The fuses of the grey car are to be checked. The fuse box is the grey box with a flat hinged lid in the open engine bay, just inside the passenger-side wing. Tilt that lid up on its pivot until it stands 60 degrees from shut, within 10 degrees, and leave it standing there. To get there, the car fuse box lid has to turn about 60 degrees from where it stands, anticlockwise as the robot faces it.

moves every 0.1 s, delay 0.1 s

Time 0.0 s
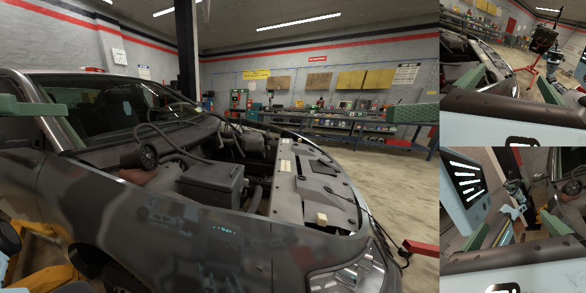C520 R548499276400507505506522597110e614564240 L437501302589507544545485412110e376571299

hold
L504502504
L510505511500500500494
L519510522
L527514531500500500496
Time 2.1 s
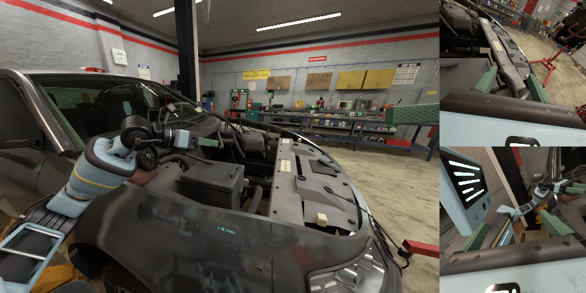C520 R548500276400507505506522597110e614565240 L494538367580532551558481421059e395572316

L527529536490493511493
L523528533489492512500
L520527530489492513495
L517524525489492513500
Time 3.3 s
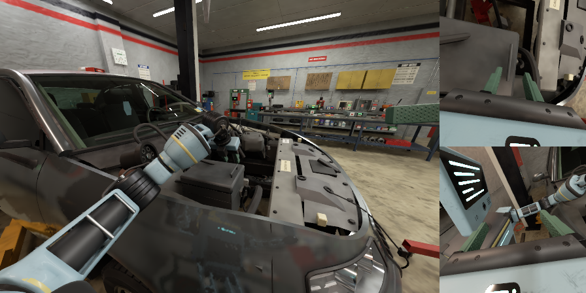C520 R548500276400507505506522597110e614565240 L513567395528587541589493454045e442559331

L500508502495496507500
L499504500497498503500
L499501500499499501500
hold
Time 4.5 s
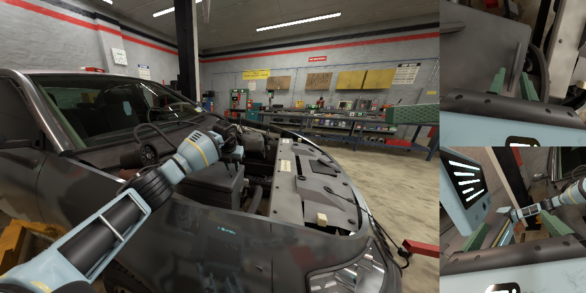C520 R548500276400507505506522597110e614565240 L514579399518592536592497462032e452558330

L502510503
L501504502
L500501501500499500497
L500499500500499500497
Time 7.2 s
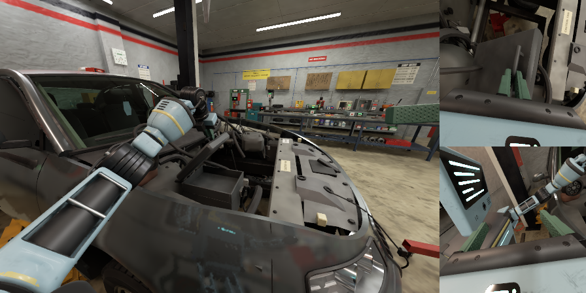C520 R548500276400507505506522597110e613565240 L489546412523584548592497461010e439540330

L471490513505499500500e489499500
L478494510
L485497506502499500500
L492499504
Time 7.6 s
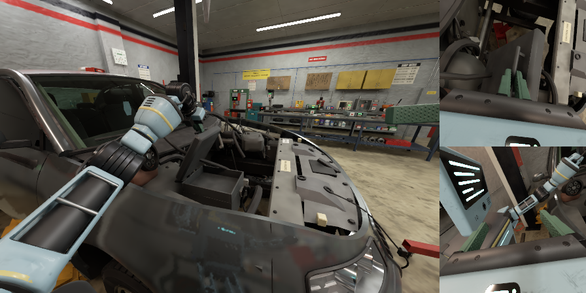C520 R548500276400507505506522597110e614565240 L476540418525580554592498461010e435539330

hold
hold
hold
L499501501500500500510
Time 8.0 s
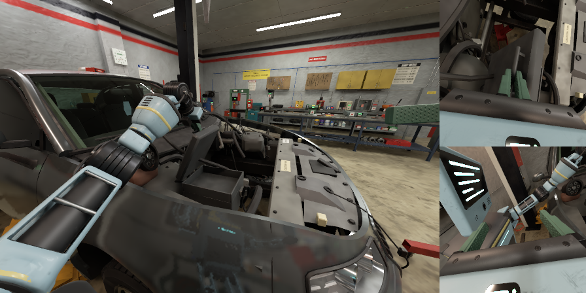C520 R548500276400507505506522597110e614565240 L474539418525580555592498462010e434539330

L499501501500500500506
hold
hold
L500498498
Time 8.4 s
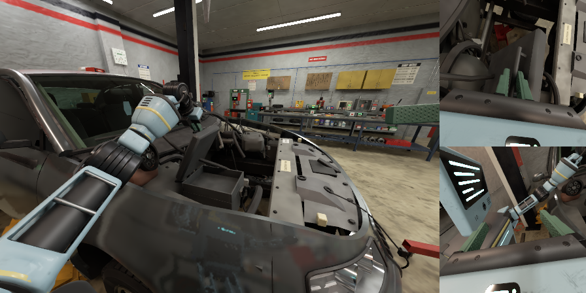C520 R548500276400507505506522597110e614565240 L474539419525580555592498461016e434539330

L498494495
L495487490
L493480484
L491476479
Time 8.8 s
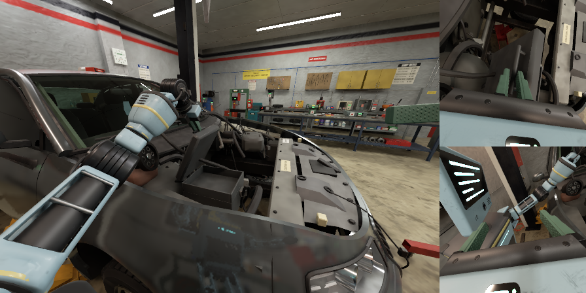C520 R548500276400507505506522597110e614565240 L473537416525580555592498462015e432538330

L490475475
L489478472500500501540
L488483469500500501540
L489487467499500500540
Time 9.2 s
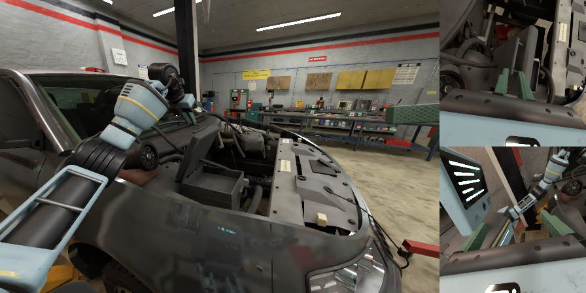C520 R548500276400507505506522597110e614565240 L468526404524580556592499462026e426537329

L489492465499500500540
L491496468500500500540e473501493
L494498475500500500540e475497492
L497500485499500500533e485496494
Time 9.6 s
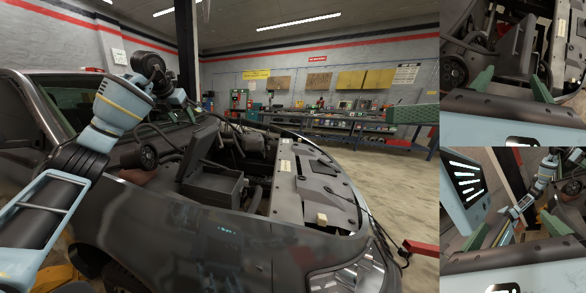C520 R548500276400507505506522597110e614564240 L464522390524579556593499462084e415538326

L499500493
hold
hold
hold
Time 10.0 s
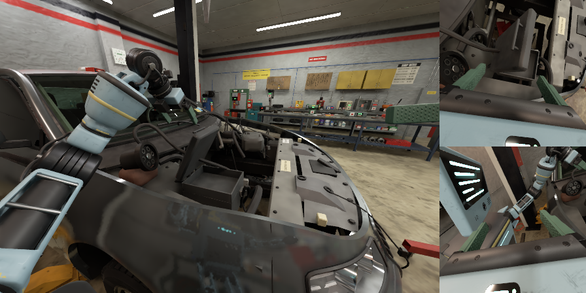C520 R548500276400507505506522597110e614565240 L463522387524580555593498462110e411537325

hold
hold
hold
hold
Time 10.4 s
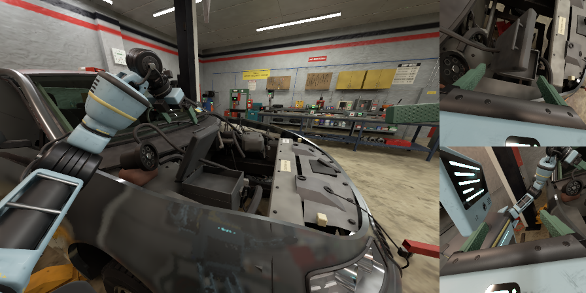C520 R548500276400507505506522597110e614565240 L463522388524580555593498462110e411537325

hold
hold
hold
hold
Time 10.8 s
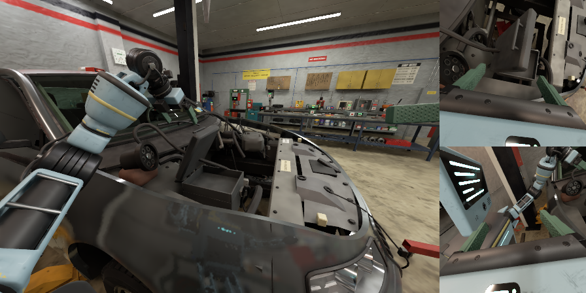C520 R548500276400507505506522597110e614564240 L463522388524580555593498462110e411537325

done
